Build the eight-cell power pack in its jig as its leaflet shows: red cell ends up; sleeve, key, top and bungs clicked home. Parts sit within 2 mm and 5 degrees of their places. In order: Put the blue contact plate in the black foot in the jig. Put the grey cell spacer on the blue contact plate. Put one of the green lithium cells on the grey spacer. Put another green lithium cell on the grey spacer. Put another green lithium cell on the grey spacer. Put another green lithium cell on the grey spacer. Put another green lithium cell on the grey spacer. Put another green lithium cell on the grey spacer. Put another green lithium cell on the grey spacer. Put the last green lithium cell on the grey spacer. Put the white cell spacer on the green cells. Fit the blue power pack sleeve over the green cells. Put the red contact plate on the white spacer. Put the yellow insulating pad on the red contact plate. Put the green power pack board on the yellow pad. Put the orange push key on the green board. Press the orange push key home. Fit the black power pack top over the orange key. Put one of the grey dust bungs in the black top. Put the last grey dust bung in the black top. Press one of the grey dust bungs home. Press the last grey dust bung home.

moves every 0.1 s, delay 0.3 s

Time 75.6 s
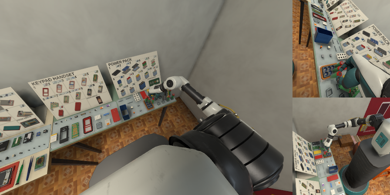C555 R513647351499600503407499536006t515532624i515561625m506544563r490541557l478542551e589603287 E471554

R497501504508500504500
hold
hold
hold
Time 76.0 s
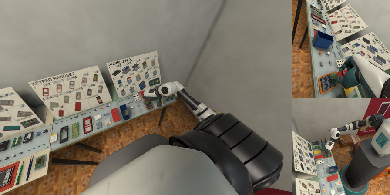C555 R505648350493599515407488535006t515532624i515561625m506545562r490543556l478542551e587607282 E471554

R498500501
R498502502501500499500
R498503502
R499502500
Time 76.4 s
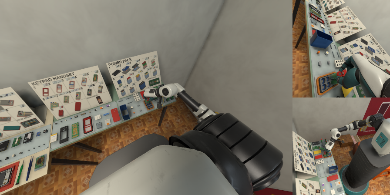C555 R505649350491598519407485535006t515532624i515561625m506545562r490543556l478542550e587607281 E471554

R499501499
R500501499499500500500
R498501502495500498500
R497500506491500496500
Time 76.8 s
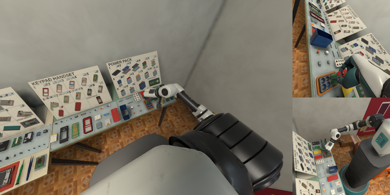C555 R504650351492598519407486535006t515532624i515561625m506545562r490543556l478542550e586608280 E471554

R495499509488500494500
R495500509488500494500
R495500506491500496500
R497501503494500498500
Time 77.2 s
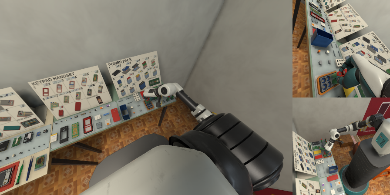C555 R504651352494599514407490535006t515532624i515561625m506545562r490543556l478542550e583610283 E471554

hold
hold
hold
hold
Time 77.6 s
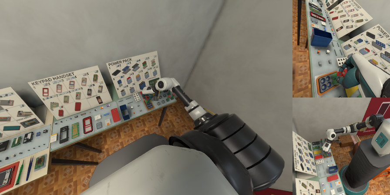C555 R503652354500600501407500536006t515532624i515561625m506545562r490543556l478542550e576612288 E471554

Rt501507498i501494498
Rt500502499i500498499
Rt500499500i500501500
Rt500497500i500503500
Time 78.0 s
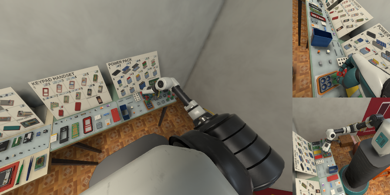C555 R503652354500600500407500536006t515532624i515561625m506545562r490543556l478542550e575612288 E471554

R499497499t500497500
R499494499
R499490500t500499500m500500502r500499502l500499501
R501487500m500499507r500498506l501498505
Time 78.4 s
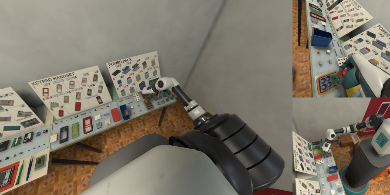C555 R503652354500600500407500536009t515530624i515563625m506545562r490543556l478542550e575612288 E471554

R509488501m500499505r500498504l500498504
R519492503m500499507r500497504l501498506
R531497506m500501504r500498504l500499504
R541499508m500501504l501500504
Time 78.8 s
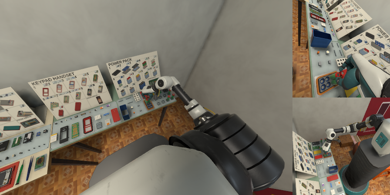C555 R503649354500600500407500536011t514528624i515564625m506545564r490542558l478541552e576611289 E471554

R547500509m500500502l500500502
R549500509m500500502r500500502
R550501509l500500501
R550501509m500500502r500501501
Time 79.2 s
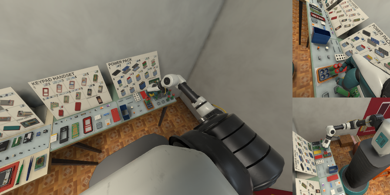C555 R514648356500600500407500536011t514528624i515565625m507544571r490539563l479539558e586604290 E471554

R547501509r500501501
R543501508
R532503506
R520505504
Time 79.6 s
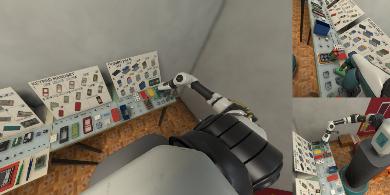C555 R533648360500600500407500536011t514528624i515565625m507544573r490539565l478539559e598591289 E471554

R508504502
hold
hold
hold
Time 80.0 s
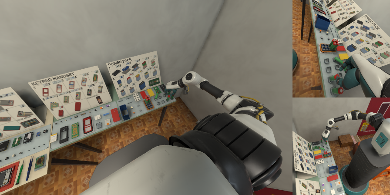C555 R547650363500600500407500536011t514528624i515565625m507544574r490540566l478539560e603584289 E471554

R499504500500501500500t501498500i500502500
R500509500
R499511500
R499508499
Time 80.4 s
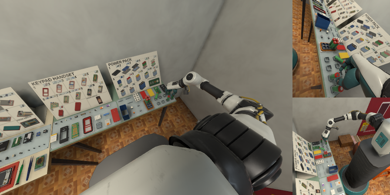C555 R548651363500600500407500536011t514528624i515565625m507544574r490540566l478539560e603585289 E471554

R499504499
hold
hold
hold
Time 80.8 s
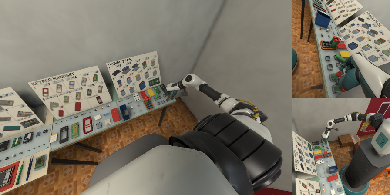C555 R548655363500600500407500537014t515526624i516566625m507544574r490540566l478539560e601588288 E471554

Rt500505500i500496500
hold
Rt500505500i500495500
Rt500504500i500495500
Rt499504500i500495500
Rt500502499i500497499
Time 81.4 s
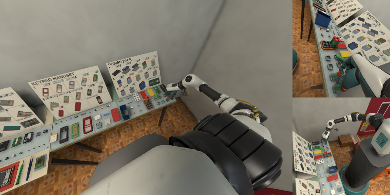C555 R548655363500600500407500537008t515530624i516563625m507544574r490540566l478539560e601589288 E471554

Rt500506498i501494498m500499498r500500498l500500498
Rt501508497i501492497m500500497r500500497l501500497
R499498500
R499496500t501509498i501492498m500500497r500500497l501501497
R499489500m500500497r500500497
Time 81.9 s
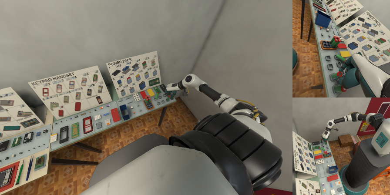C555 R548655363500600500407500537006t515531624i515561625m507544573r490540565l478539559e601589288 E471554

R499481499m500500497l500500498
R492479496501497499500m500500497r500500497l500500498
R478486489502490500500
R466493483503484500500m500500497r500501497l500501498
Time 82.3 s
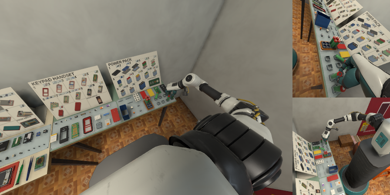C555 R548653363500600500407500537005t515532624i515561626m507544569r490540561l479540555e601588288 E471554

R459497481504481501500
R457497480504480501500
R457497479504479501500m500500497r500501498l500501498
R457497480504480501500
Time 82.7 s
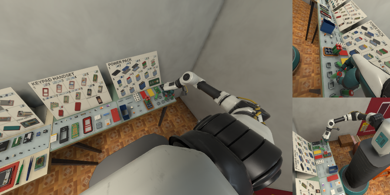C555 R539648359500600503403499523005t515532624i515561626m507544566r490540558l479540553e602586289 E471554

R457498481506481501500
R461499483507485502500m500501499r499502499
R469501487509491503500
R480501493508497504500
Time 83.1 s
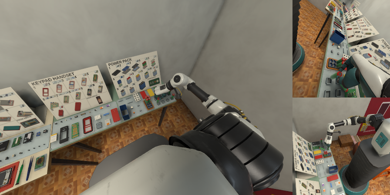C555 R523648352497600509400497496005t515532624i515561626m507544563r490541556l478542551e594597288 E471554

R491501497
R497499499502500501500
hold
hold
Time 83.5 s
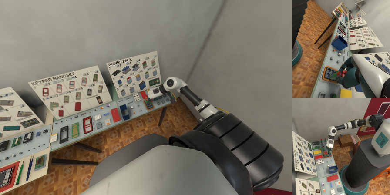C555 R512649348492598519401495485006t515532624i515561626m507545563r490543556l478542551e587605286 E471554

R498501500501500501500
R497504500
R497504500501500501500
R498503500
